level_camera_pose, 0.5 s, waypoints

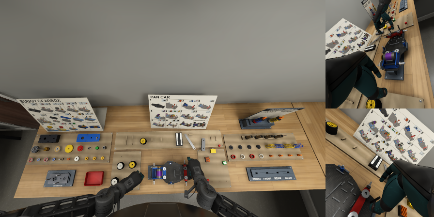R 166 809 -68, 0 100 1, -7 -1 100, 41, tips 15 8 125, 15 85 126, 6 43 74, -10 40 66. L -144 776 -136, 0 100 0, -81 0 -58, 17, tips 15 -24 124, 15 -70 125, 6 -43 74, -10 -40 66. Base. Head 0 69. Camera 887, 0 93 36, 100 0 0
R542702233500600501493499600041t500500500i500500500m500500500r500500500 L464694216500600500419500442017t500500500i500500500m500500500r500500500 B500500500 E500500

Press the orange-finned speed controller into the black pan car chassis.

R577709241500600500489500599042 L464694216499600500419499442018i500501500r500499499 E499500
